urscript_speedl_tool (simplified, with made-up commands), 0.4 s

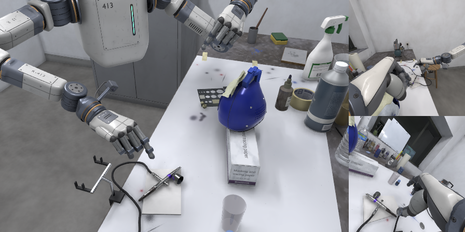R -87 511 495, 46 84 -30, 67 -54 -51, 49, tips 15 3 125, 15 90 126, 6 44 74, -10 40 66, -22 39 59. L 86 331 731, -60 76 -23, 6 33 94, 0, tips 21 -44 80, 17 -47 124, 6 -44 75, -10 -40 66, -23 -39 59. Camera 642, 0 62 79, 100 0 0

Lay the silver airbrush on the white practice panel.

right: speedl(in_tool([-0.001, 0.001, -0.007, -0.03, -0.03, 0.03]), a=5)
right: rq_move(125)
right: set_thumb([0.000, 0.000, 0.000])
right: set_index([0.000, 0.000, 0.000])
right: set_middle([0.000, 0.000, 0.000])
right: set_ring([0.000, 0.000, 0.000])
right: set_little([0.000, 0.000, 0.000])
left: speedl(in_tool([0.000, 0.000, 0.000, 0.00, 0.00, 0.00]), a=5)
left: rq_move(255)
left: set_thumb([0.000, 0.000, 0.000])
left: set_index([0.000, 0.000, 0.000])
left: set_middle([0.000, 0.000, 0.000])
left: set_ring([0.000, 0.000, 0.000])
left: set_little([0.000, 0.000, 0.000])
